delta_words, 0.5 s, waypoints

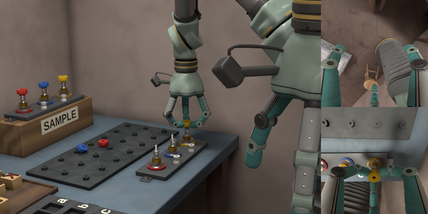R 60 408 1221, 1 100 0, 85 0 52, 21, tips 0 -19 131, 15 10 131, -17 7 131. L 148 209 448, 0 100 0, -59 0 81, 142, tips 0 82 147, 71 -41 147, -71 -41 147. Base. Camera 468, -1 28 96, 100 2 0

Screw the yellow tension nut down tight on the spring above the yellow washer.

R down 1 near 1 cw 66 close 15t500513492i484488487m518490487 L left 1 near 1 tipaway 0 B500500500
